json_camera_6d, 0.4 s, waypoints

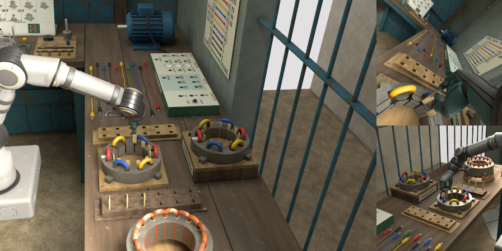R -171 17 1329, -7 79 61, 14 -60 79, 0, tips 14 32 90, 16 45 92, 6 38 52. Base. Camera 1637, 7 -84 -53
{"arm": {"position": [-0.171, 0.017, 1.329], "rotation": [-0.987, -0.144, 0.072, 0.144, -0.599, 0.788], "gripper": 0.000, "thumb": [0.014, 0.032, 0.090], "index": [0.016, 0.045, 0.092], "middle": [0.006, 0.038, 0.052]}, "base": [0.000, 0.000, 0.000]}

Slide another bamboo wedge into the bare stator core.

{"arm": {"position": [-0.172, 0.027, 1.336], "rotation": [-0.987, -0.148, 0.067, 0.144, -0.601, 0.786], "gripper": 0.000, "thumb": [0.015, 0.038, 0.088], "index": [0.017, 0.040, 0.089], "middle": [0.006, 0.038, 0.052]}, "base": [0.000, 0.000, 0.000]}
